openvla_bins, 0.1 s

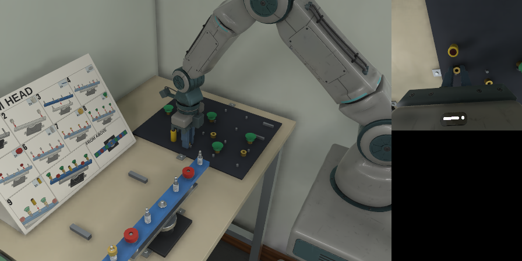R -24 35 1151, -2 80 60, 52 -51 69, 16. Base. Camera 738, 2 -80 -60

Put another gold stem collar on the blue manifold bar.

128 122 123 128 128 128 0 128 128 128
